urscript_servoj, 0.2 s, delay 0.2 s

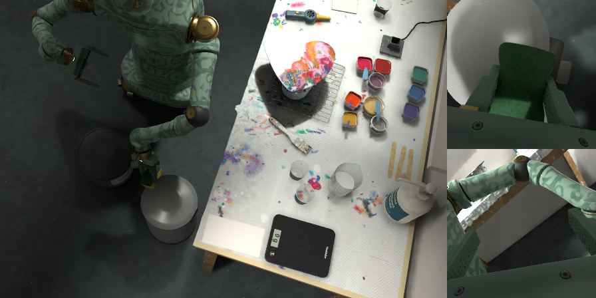R joints 30 47 -5 144 -84 60 -34, 435 -93 793, 6 99 -8, 89 -9 -45, 110. L joints 102 17 -119 81 -164 82 53, 675 162 433, 47 31 -82, -13 -90 -42, 50. Torso joints 18. Camera 1225 528 2380, -37 -5 -93, -30 95 7
servoj([0.5318, 0.8282, -0.0928, 2.5054, -1.4638, 1.0505, -0.5855]) # right
rq_move(0) # right
servoj([1.7766, 0.2956, -2.0857, 1.4117, -2.8615, 1.4360, 0.9305]) # left
rq_move(138) # left
set_torso([0.018])

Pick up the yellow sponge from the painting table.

servoj([0.5340, 0.8282, -0.0934, 2.5052, -1.4642, 1.0504, -0.5840]) # right
servoj([1.7147, 0.0917, -2.2760, 1.3347, -2.8571, 1.3215, 1.2629]) # left
rq_move(143) # left
